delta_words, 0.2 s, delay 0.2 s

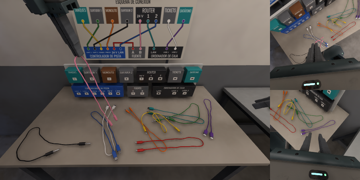R 550 346 368, -33 82 46, 81 0 58, 30. L -192 119 380, 11 97 24, 92 0 -40, 2. Base. Head 0 36. Camera 589, 0 59 81, 100 0 0

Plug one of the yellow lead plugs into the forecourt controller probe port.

R right 0 L left 43 down 51 away 12 ccw 2 close 2 B500500500
